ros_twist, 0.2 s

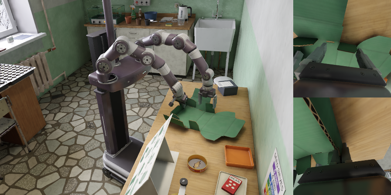R 424 157 34, 1 47 -88, -100 3 1, 7. L 580 209 68, 8 0 -100, 100 -4 8, 94. Base. Camera 1059 -1065 947, -53 67 -52, 80 60 -5

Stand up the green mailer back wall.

right_twist: {linear: {x: -0.002, y: -0.001, z: 0.001}, angular: {x: 0.00, y: 0.00, z: 0.00}}
right_gripper: {position: 0.000}
left_twist: {linear: {x: -0.078, y: 0.000, z: 0.051}, angular: {x: 0.03, y: 0.17, z: 0.00}}
left_gripper: {position: 0.094}
cmd_vel: {linear: {x: 0.000, y: 0.000}, angular: {z: 0.00}}
